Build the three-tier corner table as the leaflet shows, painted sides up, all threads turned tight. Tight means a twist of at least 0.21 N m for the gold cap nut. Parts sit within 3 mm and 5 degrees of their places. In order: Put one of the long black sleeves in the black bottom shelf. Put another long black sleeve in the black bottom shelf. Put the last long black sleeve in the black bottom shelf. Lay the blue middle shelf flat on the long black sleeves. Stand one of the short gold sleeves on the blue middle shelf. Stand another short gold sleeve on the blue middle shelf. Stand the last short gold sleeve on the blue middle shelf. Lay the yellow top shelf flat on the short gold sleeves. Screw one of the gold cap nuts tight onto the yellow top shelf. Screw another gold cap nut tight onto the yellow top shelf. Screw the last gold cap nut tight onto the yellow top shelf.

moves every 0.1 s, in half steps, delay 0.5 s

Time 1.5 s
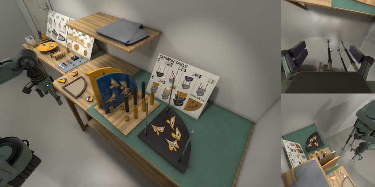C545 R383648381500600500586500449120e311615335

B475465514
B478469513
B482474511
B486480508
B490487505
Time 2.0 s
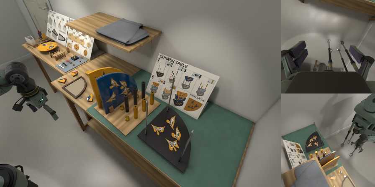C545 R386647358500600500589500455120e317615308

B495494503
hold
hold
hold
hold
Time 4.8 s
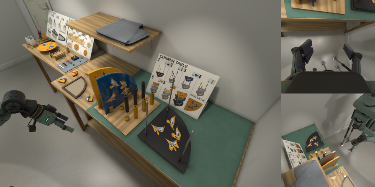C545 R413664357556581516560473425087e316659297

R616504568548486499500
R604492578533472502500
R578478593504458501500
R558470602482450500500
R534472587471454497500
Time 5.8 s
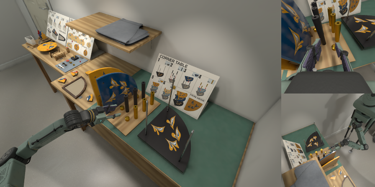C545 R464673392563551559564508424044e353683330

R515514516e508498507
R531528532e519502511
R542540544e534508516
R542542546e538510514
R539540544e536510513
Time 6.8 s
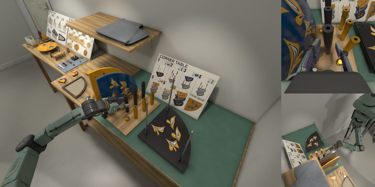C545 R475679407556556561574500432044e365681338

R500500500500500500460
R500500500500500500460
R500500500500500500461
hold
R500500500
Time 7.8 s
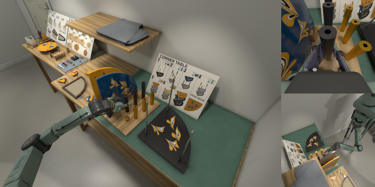C545 R478683410556556561574500432024e367682338

R500446500
R503422500e506450524
R507406501e511440528
R518392500504498501500e522430532
R535384499510496503500e540420537
R549380498513494503500e551416536
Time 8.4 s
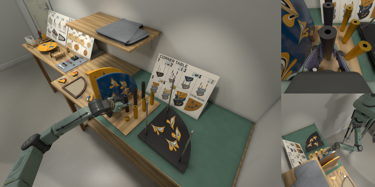C545 R478679411556555561574500432024e367679340

R557384498513496503500e562414532
R564386499513496503500e567416526
R569388496513494503500e577412521
R575392496510494503500e586410513
R575398496506496505500e591414504
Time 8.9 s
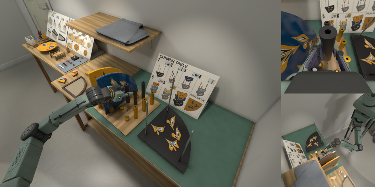C545 R483653410554554565575504434024e375661348

R579398497502496504500e599412495
R583406495499498504500e602416485
R589406495497502503500e609418475
R593412493495506503500e613424463
R597422494492514501500e614432453
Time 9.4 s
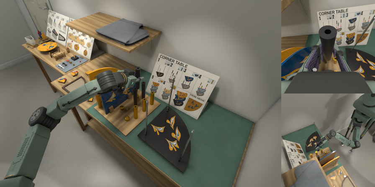C545 R501624410549549571577513438024e396637352

R602432492490524497500e608440445
R594458491488538492500
R584480491488548490500
R559506495491544489500
R537520497495532490500
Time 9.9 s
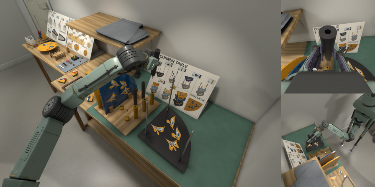C545 R523600408549554569575514436024e425616344

R516534500500518494500
R504538501
R499528502
hold
R500500500
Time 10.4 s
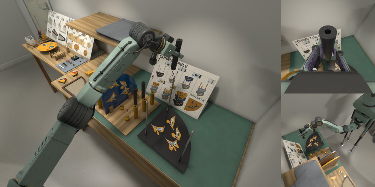C545 R544593405570557543551502414024e441611334

hold
R500502500
R500504500
R500508500
R500510500
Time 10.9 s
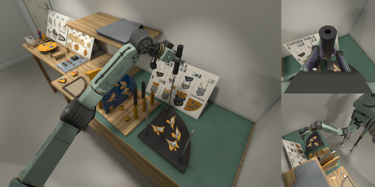C545 R545599405574555539546501411024e439616338

R499512502
R499512502
R498510499
R498510499
R500510500
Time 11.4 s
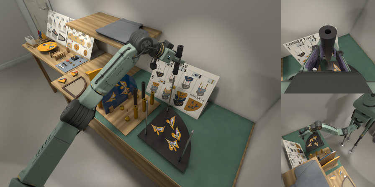C545 R545600405574555539546501411024e438618339

R500510500
R500510500
R500510500
R500510500
hold
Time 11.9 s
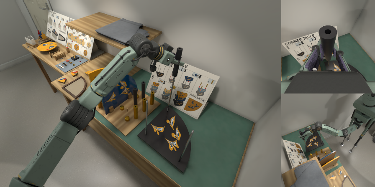C545 R545603405574555539546501411024e437620340

hold
hold
R501522498
R500548500e482534518
R500578503e471554525
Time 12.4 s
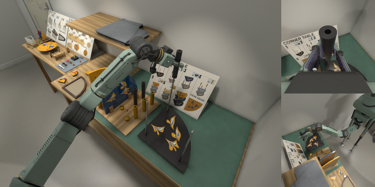C545 R545606405574555539546501411024e436623341

R499594502e468566525
R500606500e468576522
R500606500
R500602500
R500604500
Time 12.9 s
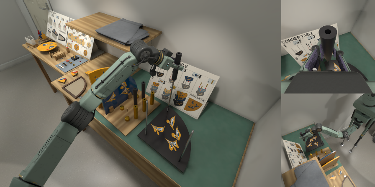C545 R545612405573555539546502411024e433629344

R500608500e480566504
R500604500e480560502
R500606500e481564497
R500604500e484562494
R500600500e485556493
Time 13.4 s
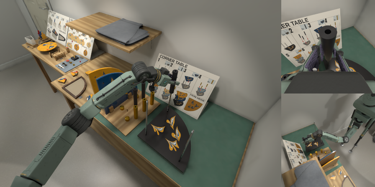C545 R545639405574555539546502411024e426648348

R500588500
R500564500
R500540500
R500516500
R500506500
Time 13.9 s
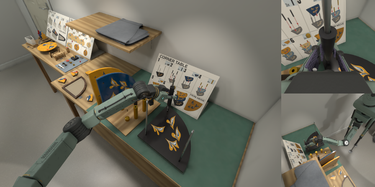C545 R545666405574555539546501411024e421664347

hold
hold
R500500500500500500520
hold
hold
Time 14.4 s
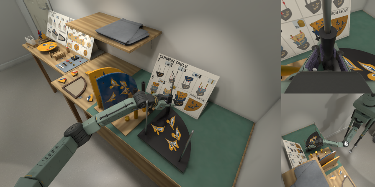C545 R545678405574555539546501411024e420670346

hold
hold
hold
hold
hold
R479486490
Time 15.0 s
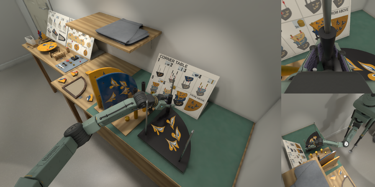C545 R545678405574555539546501411041e420670346

R459468478
R435450468
R422444462500498497500e428504510
R404440465499494492500e412514504
R390442472500490487500e405528495
R377454490502484489500e403532488
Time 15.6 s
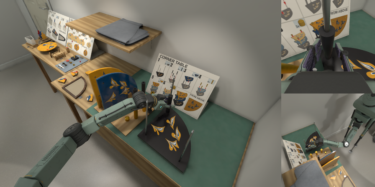C545 R541675403574555539546501411044e416670347

R372472509501478493500e409528483
R372492527499476502500e419518484
R375510538498476509500e429510484
R388532551495476512500e443510483
R403550561492476509500e455514482
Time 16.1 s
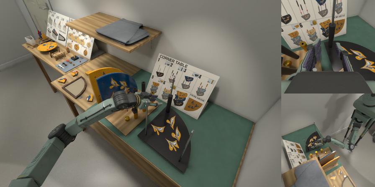C545 R515661396574549545553499415044e394676347

R433552553492482506500
R455542540495488503500
R478524523497494503500
R491508508
hold
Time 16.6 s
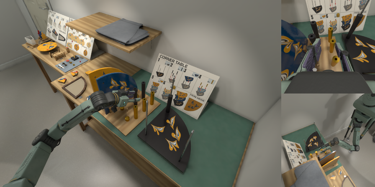C545 R486665407561554559570500428044e377680342

hold
R517514517500498500500
R531530534
R543544545
R543544548503500500500
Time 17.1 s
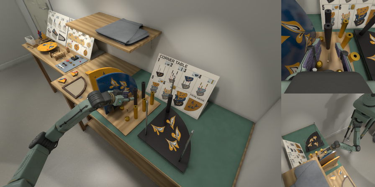C545 R480671412556556561573500432044e375682341

R540538542
R531530534e528496508
R519518521e515494505
hold
hold
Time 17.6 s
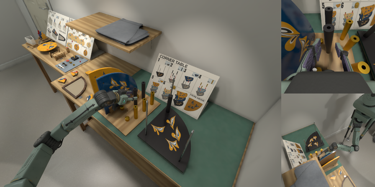C545 R487678421556556561574500432044e382682343

R500500500500500500460
R500502500500500500460
R500500500500500500460
R500500500498500499461
hold
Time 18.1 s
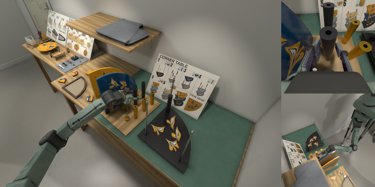C545 R491682425556556561574501432044e386682343

R500500500500500500500
hold
hold
hold
hold
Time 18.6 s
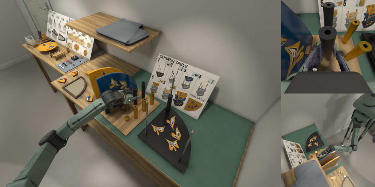C545 R491682425556556561574500432024e386682343

R500474500
R501444498
R503414497502498501500
R508400491505498504500e510438525
R516388475513496509500e515430526
R526380457520492514500e525426524
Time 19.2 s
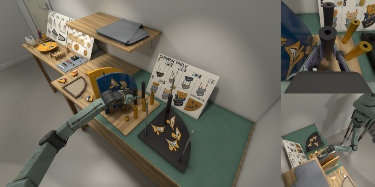C545 R492681425556556561574500432024e386681344

R536384439524490518500e537424521
R540388432524490518500e547416519
R544394427523490517500e554414514
R547398424518492516500
R548402420515494513500
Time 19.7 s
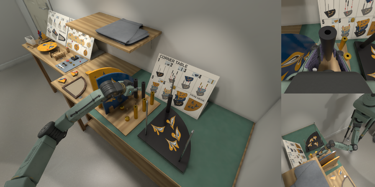C545 R494655420551554567576509435024e390666349

R549402415511496512500
R549406413e570418489
R549414413497500503500e567426483
R551414407492504501500e572430477
R554418404489508498500e572436472
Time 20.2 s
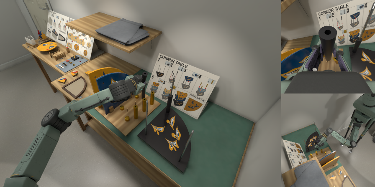C545 R505628401538546580577531445024e404645352

R555424402484512494500e569446469
R556432401481516492500e565452467
R560438396478522492500e561460465
R564446392478528489500e561472465
R568460387479538487500e553488472
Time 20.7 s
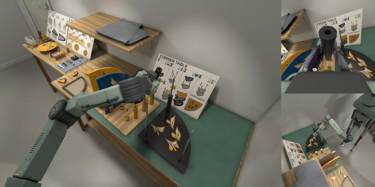C545 R518605377538549578575532443024e422626347

R572476385482546487500e547506479
R573496387485556487500e542530488
R571512395488558487500e535548496
R557528418492550488500e524556502
R538536443495536490500
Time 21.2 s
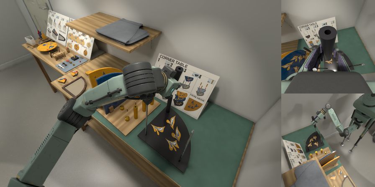C545 R534590350557559557563514423024e438617338

R518542473498520496500
R507542492
R502528501500502500500
R499512502
hold
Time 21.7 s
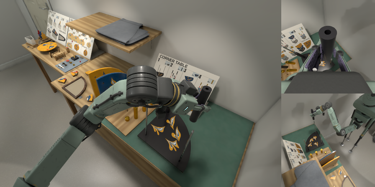C545 R549593326580556522526502403024e446627337

hold
hold
R500504500
R500508500
R500512500
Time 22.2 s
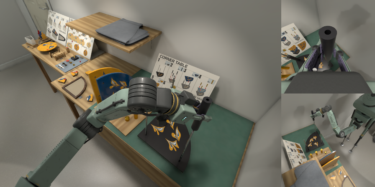C545 R550599325581556519522501402024e445633338

R498512499
R498510499
R498510499
R500510500
R500510500
R500510500
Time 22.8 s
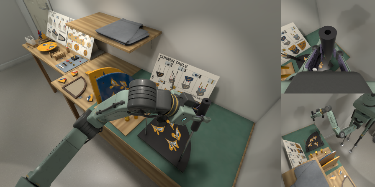C545 R550601325581556519522501402024e445634339

R500510500
R500510500
R500510500
hold
hold
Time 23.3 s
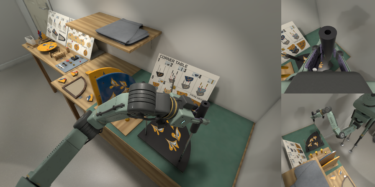C545 R549604325581556519522501402024e445636339

hold
R500522500
R500548500
R499578502
R500592500e477562512
